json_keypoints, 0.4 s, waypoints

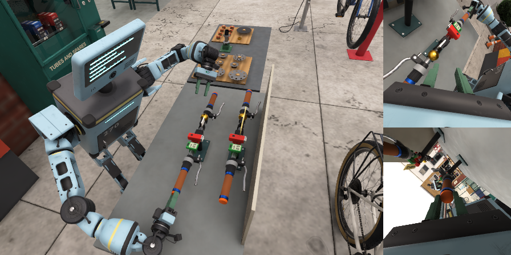R 572 -117 130, -33 95 0, -48 -17 -86, 29. L 366 365 266, 21 -69 -69, -66 -62 42, 40. Base. Camera 939 -386 987, -46 52 -72, 79 61 -6
{"right": {"points": [611.2, -230.1, 130.4, 583.9, -112.6, 151.7, 560.2, -120.8, 109.1]}, "left": {"points": [341.4, 448.2, 349.1, 346.5, 346.5, 279.0, 386.0, 383.3, 253.7]}, "base": [0.0, 0.0, 0.000]}

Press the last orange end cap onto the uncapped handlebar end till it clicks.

{"right": {"points": [612.3, -230.0, 130.0, 587.5, -111.5, 159.0, 555.8, -122.7, 101.7]}, "left": {"points": [340.3, 451.1, 348.5, 345.5, 348.9, 279.1, 385.0, 385.6, 253.6]}, "base": [-0.2, 0.7, 0.002]}
